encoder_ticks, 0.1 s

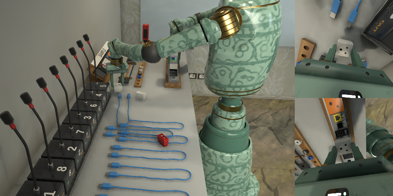R joints 66 36 -80 121 104 -117 13, 364 -121 900, 0 0 -100, -95 -31 0, 44. L joints 69 18 -70 55 94 -100 12, 587 175 837, 0 0 -100, 80 61 0, 44. Torso joints 347. Base. Camera -71 1377 1474, 33 -82 -47, -93 -38 1
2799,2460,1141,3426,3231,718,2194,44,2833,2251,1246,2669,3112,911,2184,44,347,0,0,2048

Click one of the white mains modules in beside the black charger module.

2783,2453,1134,3413,3209,724,2186,34,2833,2251,1246,2669,3112,911,2184,34,347,0,0,2048
